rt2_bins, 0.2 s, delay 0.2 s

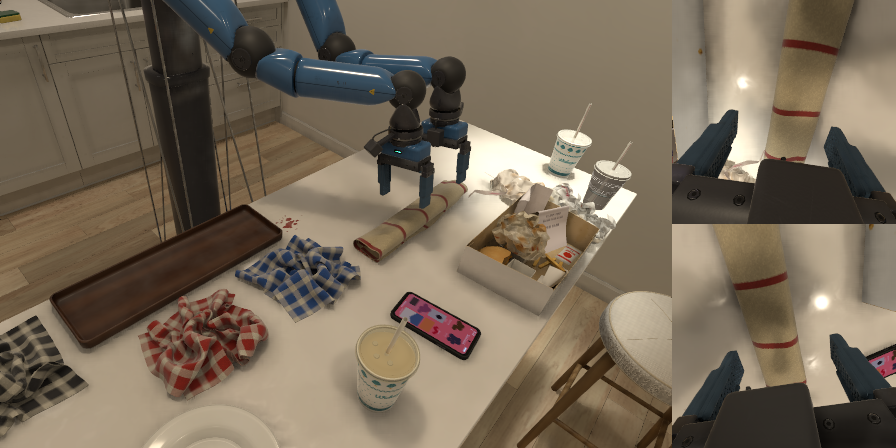R 661 63 1030, 21 0 -98, 98 0 21, 94. L 662 212 1030, 21 -1 -98, -98 1 -21, 94. Base. Camera 1044 -642 1560, -49 61 -63, 73 68 9

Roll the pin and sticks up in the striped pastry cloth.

0 128 128 109 128 128 128 0 128 127 110 128 128 128 0 128 128 128
